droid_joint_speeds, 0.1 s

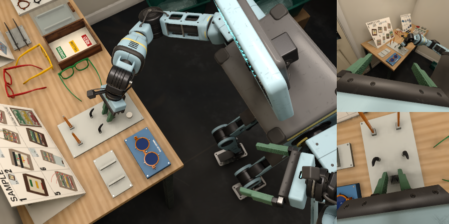R joints 99 50 -64 105 -119 82 42, 601 -264 34, 42 6 -91, 14 -99 0, 28. L joints 109 54 0 137 108 -94 32, 337 213 398, 59 -68 -42, -77 -63 -6, 110. Torso joints 319. Base. Camera 592 323 1122, -17 -41 -90, -90 43 -2

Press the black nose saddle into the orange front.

[0.00, 0.00, 0.00, 0.00, 0.00, 0.00, 0.00, 0.74, 0.00, 0.00, 0.00, 0.00, 0.00, 0.00, 0.00, 0.00, 0.000, 0.000, 0.000, 0.00]
